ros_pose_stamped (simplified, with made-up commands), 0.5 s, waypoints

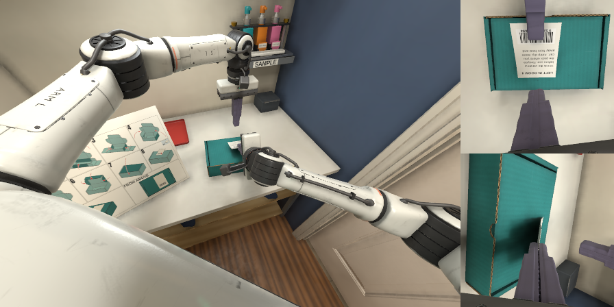R 533 137 128, 70 43 -58, 49 31 82, 0. L 615 189 171, 0 0 -100, -63 77 0, 0. Base. Head 21 49. Camera 143 29 550, 61 24 -75, 37 -93 0
right_pose: {position: {x: 0.5331, y: 0.1371, z: 0.1279}, orientation: {x: 0.431, y: 0.776, z: 0.401, w: 0.226}}
right_gripper: {position: 0.0000}
left_pose: {position: {x: 0.6147, y: 0.1886, z: 0.1710}, orientation: {x: 0.336, y: -0.942, z: -0.002, w: 0.001}}
left_gripper: {position: 0.0000}
base: {forward: 0.0000, left: 0.0000, turn_left: 0.000}
head: {pan: 0.374, tilt: 0.851}

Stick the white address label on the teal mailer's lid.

right_pose: {position: {x: 0.5331, y: 0.1371, z: 0.0939}, orientation: {x: 0.431, y: 0.775, z: 0.403, w: 0.226}}
left_pose: {position: {x: 0.6007, y: 0.1831, z: 0.1010}, orientation: {x: 0.337, y: -0.942, z: 0.003, w: 0.001}}
base: {forward: 0.0000, left: 0.0001, turn_left: 0.000}
head: {pan: 0.372, tilt: 0.851}
